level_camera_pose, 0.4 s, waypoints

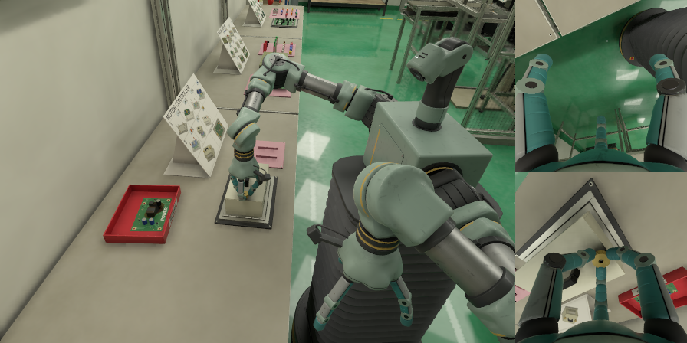R -33 715 813, 0 100 0, -95 0 -31, 20, tips 0 -18 145, 16 8 145, -16 9 145. L 176 512 315, 0 100 0, -5 0 100, 142, tips 0 82 147, 71 -41 147, -71 -41 147. Base. Camera 823, 1 61 79, 100 -1 0
R492679453500600500405500469020t500500500i500500500m500500500 L544628329500600500495500600142t500500500i500500500m500500500 B500500500

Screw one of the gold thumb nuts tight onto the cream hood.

R492679453499600500421500562005t500517490i476487484m523487485
